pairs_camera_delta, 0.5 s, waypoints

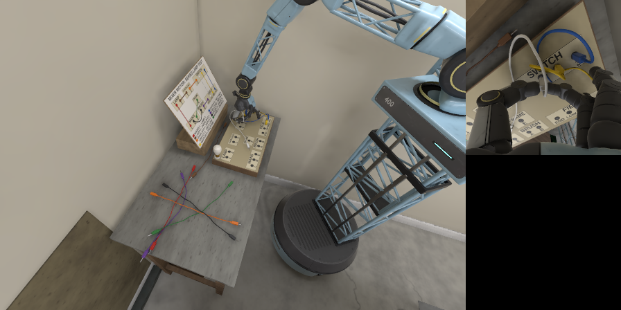R 64 -213 1261, 0 58 81, 83 -46 33, 6, tips 0 -17 157, 30 95 176, 0 12 161, -30 94 176. Base. Camera 1732, 6 -61 -79

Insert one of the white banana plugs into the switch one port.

position x=+0 y=+5 z=+3 rotation rx=-0.4 ry=-0.1 rz=+0.1 grip=-6 thumb thumb_x=+0 thumb_y=+8 thumb_z=-4 middle middle_x=+0 middle_y=-14 middle_z=-8 ring ring_x=+0 ring_y=+1 ring_z=+0 | base forward=-1 left=+0 turn_left=+0.0
